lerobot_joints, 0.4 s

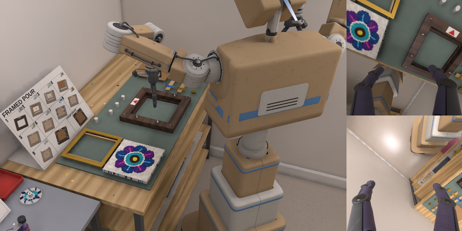R joints -28 145 27 111 -57 37 59, 361 -361 1144, 0 0 -100, 0 100 0, 126, tips 0 -74 146, 0 74 147. L joints 120 54 -125 125 -71 8 -36, 317 343 1018, 0 -1 -100, 98 -22 0, 102, tips 0 64 148, 0 -55 149. Torso joints 588. Base. Camera -967 713 1937, 75 -27 -61, -34 -94 1
{"right_j1.pos": -28.0, "right_j2.pos": 144.7, "right_j3.pos": 27.1, "right_j4.pos": 110.7, "right_j5.pos": -56.9, "right_j6.pos": 37.2, "right_j7.pos": 59.2, "right_grip.pos": 100, "right_thumb_x.pos": 0.0, "right_thumb_y.pos": -74.4, "right_thumb_z.pos": 146.1, "right_index_x.pos": 0.0, "right_index_y.pos": 73.6, "right_index_z.pos": 146.7, "left_j1.pos": 119.7, "left_j2.pos": 53.7, "left_j3.pos": -124.8, "left_j4.pos": 124.5, "left_j5.pos": -71.3, "left_j6.pos": 8.2, "left_j7.pos": -35.8, "left_grip.pos": 81, "left_thumb_x.pos": 0.0, "left_thumb_y.pos": 63.7, "left_thumb_z.pos": 148.2, "left_index_x.pos": 0.0, "left_index_y.pos": -55.0, "left_index_z.pos": 148.9, "t1.pos": 588.3, "forward.pos": 0.0, "left.pos": 0.0, "turn_left.pos": 0.0}

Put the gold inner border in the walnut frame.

{"right_j1.pos": -28.1, "right_j2.pos": 144.8, "right_j3.pos": 27.1, "right_j4.pos": 110.6, "right_j5.pos": -56.9, "right_j6.pos": 37.2, "right_j7.pos": 59.2, "right_grip.pos": 100, "right_thumb_x.pos": 0.0, "right_thumb_y.pos": -74.4, "right_thumb_z.pos": 146.1, "right_index_x.pos": 0.0, "right_index_y.pos": 73.6, "right_index_z.pos": 146.8, "left_j1.pos": 118.4, "left_j2.pos": 71.7, "left_j3.pos": -129.4, "left_j4.pos": 111.6, "left_j5.pos": -74.9, "left_j6.pos": 3.2, "left_j7.pos": -38.3, "left_grip.pos": 92, "left_thumb_x.pos": 0.0, "left_thumb_y.pos": 66.2, "left_thumb_z.pos": 146.5, "left_index_x.pos": 0.0, "left_index_y.pos": -65.7, "left_index_z.pos": 147.0, "t1.pos": 588.3, "forward.pos": 0.0, "left.pos": 0.1, "turn_left.pos": 0.0}
